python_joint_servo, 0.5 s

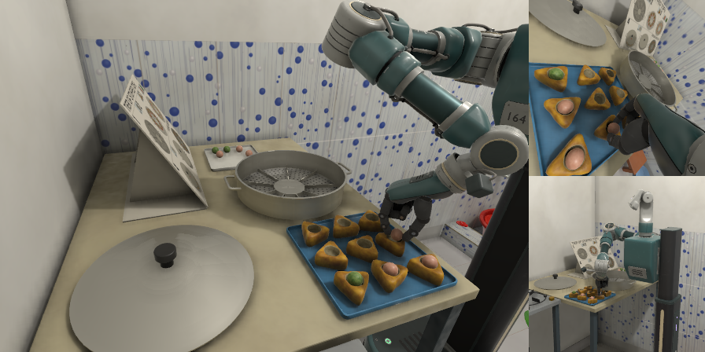R joints 99 8 -120 125 -104 98 -7, 360 -12 844, 0 0 -100, 57 -82 0, 8, tips 15 30 124, 15 63 125, 6 43 68, -9 41 61, -21 40 55. Torso joints 651. Base. Camera 787 320 1194, -34 -83 -45, -93 37 3
arm.servo_j([1.727, 0.133, -2.088, 2.179, -1.816, 1.715, -0.119])
arm.gripper.move(0.008)
arm.move_thumb(0.015, 0.030, 0.124)
arm.move_index(0.015, 0.063, 0.125)
arm.move_middle(0.006, 0.043, 0.068)
arm.move_ring(-0.009, 0.041, 0.061)
arm.move_little(-0.021, 0.040, 0.055)
torso.move(0.651)
base.move(0.000, 0.000, 0.000)

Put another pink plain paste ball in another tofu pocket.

arm.servo_j([1.753, 0.146, -2.062, 2.196, -1.788, 1.727, -0.129])
arm.gripper.move(0.013)
arm.move_thumb(0.015, 0.027, 0.125)
arm.move_index(0.015, 0.067, 0.125)
arm.move_ring(-0.010, 0.041, 0.061)
